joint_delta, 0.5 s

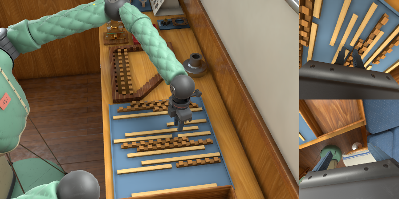R joints 7 106 7 111 110 -97 23, 568 -610 1074, 0 0 -100, 0 -100 0, 110. L joints 107 12 -107 80 109 -79 84, 841 -116 912, -1 0 -100, 35 -94 0, 23. Torso joints 510. Base. Camera 706 -942 1871, 2 71 -70, 100 -2 0

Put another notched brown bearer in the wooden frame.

R501500500501501500501500 L459364524294496462306500 B500500500
